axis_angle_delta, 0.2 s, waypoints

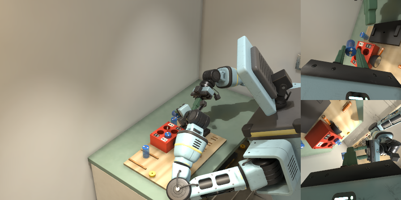R 504 -10 1077, -1 89 -46, -86 23 46, 0. L 533 85 1089, 73 -50 -46, -56 -5 -83, 32. Base. Camera -110 1240 2031, 48 -69 -54, -83 -56 -3

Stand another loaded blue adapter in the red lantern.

right position: -0.9 -0.8 -0.9; rotation: -0.62 0.40 -0.67 15.6; gripper: 0.0
left position: 1.7 -0.4 -0.6; rotation: 0.13 0.79 0.61 15.7; gripper: 0.0
base: 0.0 0.0 0.0
